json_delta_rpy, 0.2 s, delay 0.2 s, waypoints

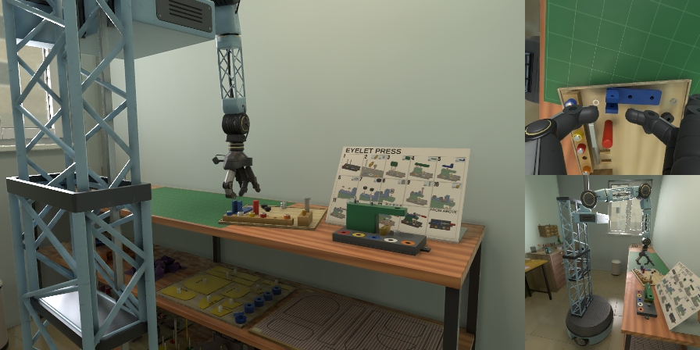R 597 241 78, 0 0 -100, 96 27 0, 40, tips 0 -33 158, 30 123 159, 0 30 160, -30 122 159. Base. Camera -396 -732 332, 76 64 -12, 65 -76 -1

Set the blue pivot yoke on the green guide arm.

{"arm": {"position": {"x": 0.0, "y": 0.3, "z": -3.0}, "rotation": {"roll": 0.1, "pitch": -0.1, "yaw": 0.0}, "grip": 0.27, "thumb": {"thumb_x": 0.0, "thumb_y": 0.7, "thumb_z": -0.3}, "index": {"index_x": 0.0, "index_y": 1.9, "index_z": -0.9}, "middle": {"middle_x": 0.0, "middle_y": 0.3, "middle_z": 0.1}, "ring": {"ring_x": 0.0, "ring_y": 2.5, "ring_z": -2.4}}, "base": {"forward": 0.1, "left": 0.0, "turn_left": 0.0}}
